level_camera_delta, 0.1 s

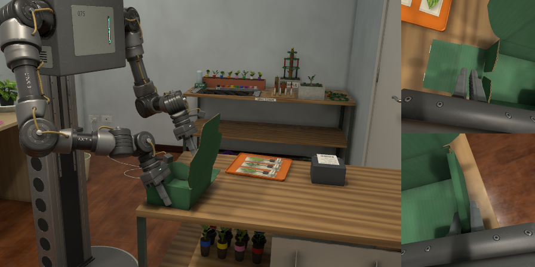R -96 567 1169, 45 88 -17, -34 0 -94, 9. L -13 492 1434, 40 90 -19, -34 -5 -94, 7. Base. Camera 1350, 0 28 96, 100 -2 0

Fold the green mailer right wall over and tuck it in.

R502520498499500498499 L525518549502500500493 B500500500
